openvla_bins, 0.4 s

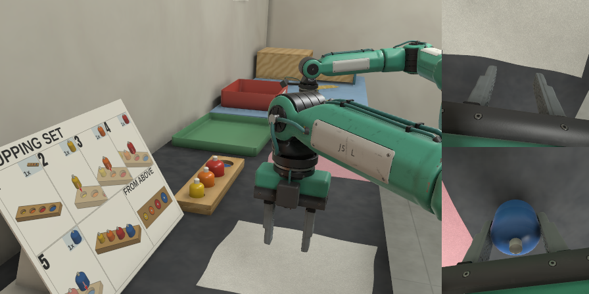R 307 -83 1622, -3 95 32, 29 -30 91, 57. L 108 151 723, -4 95 32, 94 14 -30, 50. Base. Camera 478, 3 -95 -32

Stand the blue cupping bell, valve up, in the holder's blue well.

92 120 79 128 128 128 121 128 128 128 128 128 128 116 128 128 128
